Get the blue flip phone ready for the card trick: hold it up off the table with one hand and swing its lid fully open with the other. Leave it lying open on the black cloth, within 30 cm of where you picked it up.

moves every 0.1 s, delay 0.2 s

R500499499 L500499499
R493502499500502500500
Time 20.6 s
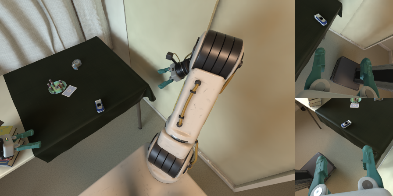C554 R515637374421561506501492600072e537554315 L394647307564557552573477436072e409561252

R481508498500506501500
R467515497500511501500
R457521497500515501500
R450524497500517501500
R448525497500519501500
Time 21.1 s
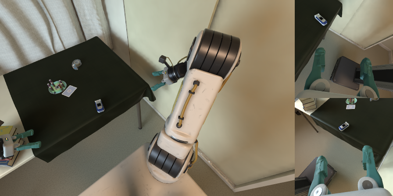C554 R505642374421560514512492599072e535553314 L394647307564557552573477436072e408561252

R449526498500519501500
R450526497499519502500
R457524496499516501500e483510520
R468520496499512500500e459505516
R476515498500510500500e441502509
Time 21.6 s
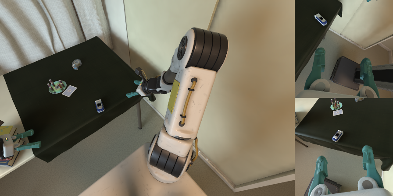C554 R479656374428558537542495591072e531555320 L394647307564557552573477436072e409561252

R477511499500509500500e440504504
R473513500500510500500e441509501
R464520501501514501500e435517499
R456527502501517501500e432526496
R453531502500519501500e434530491
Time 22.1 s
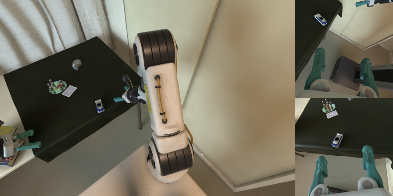C554 R465665373435559548557496582072e506559325 L394647307564557552573477436072e409561252

R453532502500519501500e436534484
R455533502500519501500e438539476
R458535504500519501500e441545468
R461539507500519501500e447552464
R467538508500517501500e457555464
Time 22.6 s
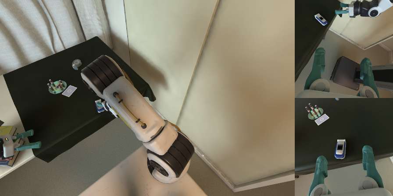C554 R441682375452558566580498560072e474575320 L394647307564557552573477436072e409561252

R477531508500514501500e471547471
R487521506501509501500e483536480
R496510503501505501500e492519489
R500502501
hold
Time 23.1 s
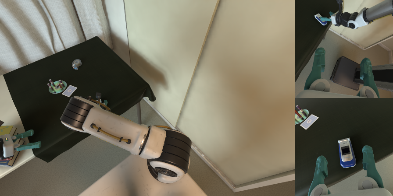C554 R429698380468557575592500540072e456598305 L395647307564556552573477436072e410561252

hold
hold
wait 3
R501510502500499500488e498513500
R501521504e496527497
R500526504e496532495
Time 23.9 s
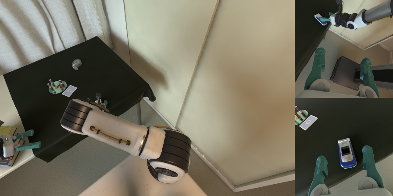C554 R429699380468557576592500539072e455600304 L394647307564556552573477436072e409561252

R499524503e497530495 Le500500500
R500518502e499523495
R501513501e500518497
R501506500e500510498
Re500504499
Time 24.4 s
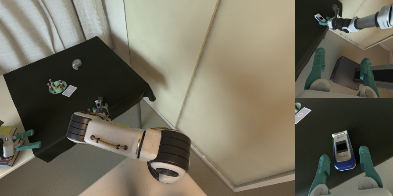C554 R428710382468557575592500539060e453613302 L395647307564556552573477436072e409561252

hold
R501499500499500500460
R501499500499500500460
R501499500500500500460
hold
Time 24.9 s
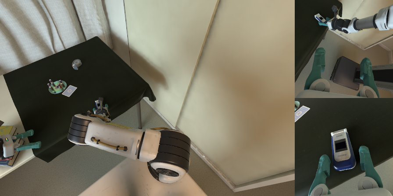C554 R428712382468558575592500539060e453615302 L395647307564556552573477436072e409561252

R501499499500500500460
R501499499500500500490
R501499500500500500490
R501499500500500500490
hold
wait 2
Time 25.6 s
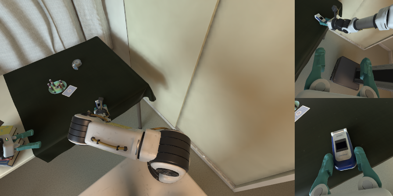C554 R428712382468558575592500539042e453615302 L394647307564556552573477436072e409561252

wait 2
R500495500499499502500 L502502507499499495500
R499490500498498503500 L503504514498497490500
R499486500495496506500 L504506521496496486500
R499482500492494509500 L504506524496495484500
R499478498489493512500 L505506525496495483500
R499475497488492512500 L505506525496495483500
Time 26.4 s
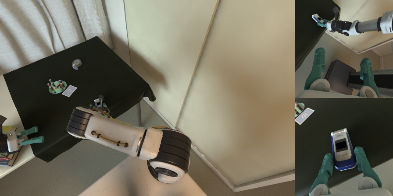C554 R428708382462559571590507543042e454610305 L395649314570548553571463440072e406566256

R499475497488492513500 L504506525496495483500
R499475497487491513500 L504506526496494483500
R499474497487491514500 L504507526496494483500
R499473497487491513500 L504506525496495483500
R499474496488491513500 L504506525496495483500
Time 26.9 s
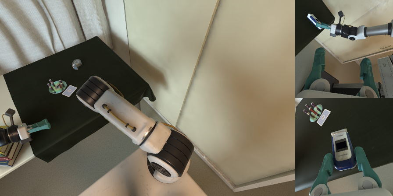C554 R427696380440561551579536550042e464594320 L397653327577530556560438449072e400579262

R499474496488491513500 L504505526496494482500
R500474496487492513500 L505505526496494483500
R500474496487492513500 L505505525496494483500
R499473495487491514500 L505505526496494482500
R499473495488491514500 L504505526496494482500
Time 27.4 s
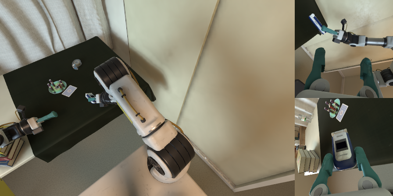C554 R426682378421554529561563549042e477584329 L399656341579510561542419459072e397594267

R500473495488491513500e517498511 L505504526496494483500
R500473495488492513500 L505504526496494483500
R500473495487492513500 L506503526496494483500
R499473495487491514500 L507502526496494482500
R500473495488491514500 L508501525496494482500
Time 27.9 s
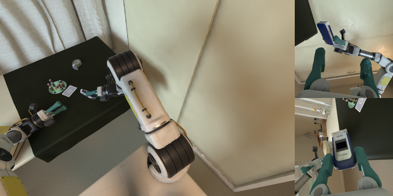C554 R425669376408538507538584540042e486582334 L401659355573491568517407469072e398609271

R500474495489492513500 L508500524496495483500
R500478496490493511500 L508498520496495486500
R500483497493495508500 L508497515497496489500
R501491498496497504500 L505498508498497493500
hold
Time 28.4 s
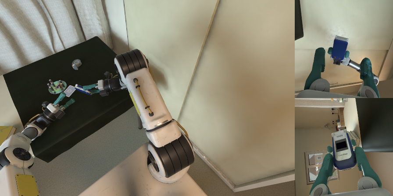C555 R425657374402517487513596525042e490583337 L405660367562476575491403476072e403621275

R500498498500500501500
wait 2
R501499499
hold
L501498498
R500499498 L502497497
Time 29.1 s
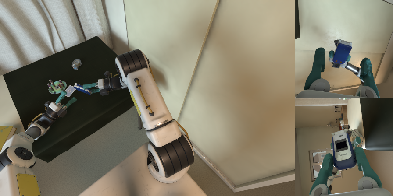C555 R425656374402515486511597524042e491583338 L405660368560475576489403477072e404622276

hold
hold
hold
L507496507501500501486
L513493516501499502500
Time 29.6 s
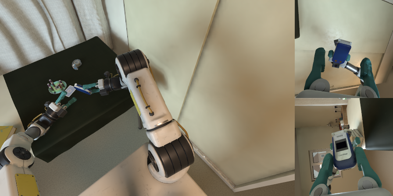C555 R425656374402515486511597524042e491583338 L406659368560475576489403477072e403621275

L516492519501499502500
L514493517
L511494512
L508496508
L504497503
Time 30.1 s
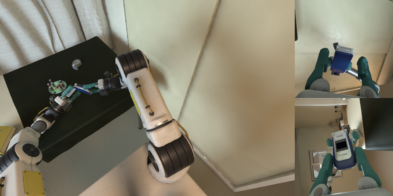C555 R425656373402515486511597524042e491583338 L412657376560475576491403476058e407622279

L502498500
hold
L500498498500500500460
L500499498500500500460
L500499498501500500460
hold
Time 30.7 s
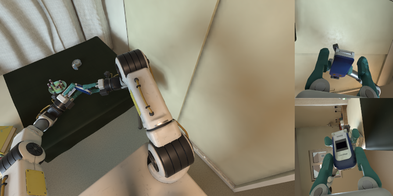C555 R425656374402515486511597524042e491583338 L413656378560475576491403476058e409623280

hold
L501498498500500500460
L501498498500500500490
L501499498500500500490
L501499499500500500490
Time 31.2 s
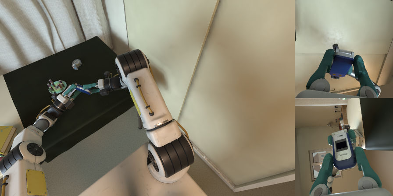C555 R425656373402515486511597523042e491583338 L413656378560475576491404475038e409623280

hold
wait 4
R500499498500500500510
R500499498500500500507
hold
hold
